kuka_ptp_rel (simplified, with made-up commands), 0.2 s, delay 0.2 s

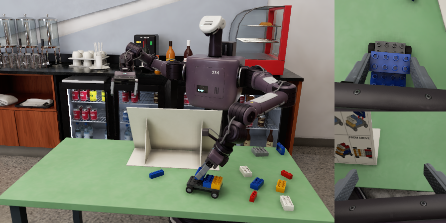R joints 90 128 -61 136 -66 29 -95, 345 -395 268, 60 28 -75, 46 -89 4, 110. L joints 87 35 -92 63 -65 28 -142, 624 140 77, 5 -56 -83, -100 -10 0, 63. Torso joints 581. Base. Camera 1603 459 633, -86 -41 -29, -43 90 1

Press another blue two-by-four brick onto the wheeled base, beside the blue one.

L: PTP_REL {A1 -0.65, A2 -0.10, A3 -0.32, A4 -0.59, A5 0.61, A6 0.08, A7 -0.54}
L: GRIP(51.6)
